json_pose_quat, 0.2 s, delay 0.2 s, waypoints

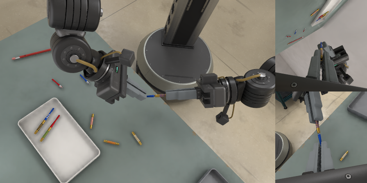R 647 -325 136, 10 75 -65, 98 2 17, 3. L 645 -249 141, 6 -97 -25, 63 -15 76, 6. Camera 875 -381 636, -42 9 -90, -4 99 11
{"right": {"position": [0.647, -0.325, 0.136], "rotation": [0.238, -0.610, -0.674, -0.343], "gripper": 0.003}, "left": {"position": [0.645, -0.249, 0.141], "rotation": [0.586, 0.737, 0.282, -0.183], "gripper": 0.006}}

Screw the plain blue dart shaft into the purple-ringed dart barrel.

{"right": {"position": [0.649, -0.324, 0.136], "rotation": [0.284, -0.620, -0.668, -0.298], "gripper": 0.000}, "left": {"rotation": [0.607, 0.788, -0.056, 0.081], "gripper": 0.000}}
